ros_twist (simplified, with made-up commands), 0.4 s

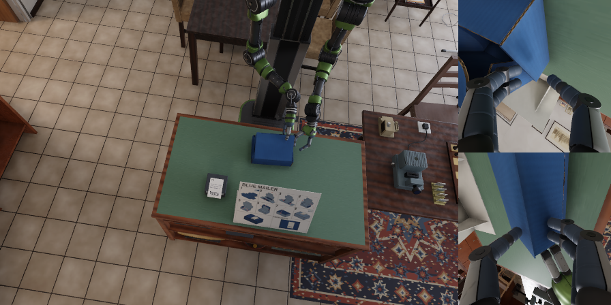R 484 48 158, 42 3 -91, -91 -2 -42, 39, tips 0 -28 146, 12 28 146, -12 27 146. L 507 137 83, 72 -46 -52, 23 86 -46, 39, tips 0 28 145, 12 -28 147, -12 -28 146. Base. Camera 1424 -252 1797, -43 -1 -90, -13 99 5

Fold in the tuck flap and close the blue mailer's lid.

right_twist: {linear: {x: 0.017, y: 0.001, z: -0.010}, angular: {x: -0.02, y: 0.23, z: 0.01}}
right_gripper: {position: 0.038}
right_thumb: {thumb_x: 0.000, thumb_y: 0.000, thumb_z: 0.000}
right_index: {index_x: 0.000, index_y: 0.000, index_z: 0.000}
right_middle: {middle_x: 0.000, middle_y: 0.000, middle_z: 0.000}
left_twist: {linear: {x: 0.000, y: 0.000, z: 0.000}, angular: {x: 0.00, y: 0.00, z: 0.00}}
left_gripper: {position: 0.035}
left_thumb: {thumb_x: 0.000, thumb_y: 0.000, thumb_z: 0.000}
left_index: {index_x: 0.000, index_y: 0.003, index_z: -0.001}
left_middle: {middle_x: 0.000, middle_y: 0.000, middle_z: 0.000}
cmd_vel: {linear: {x: 0.000, y: 0.000}, angular: {z: 0.000}}
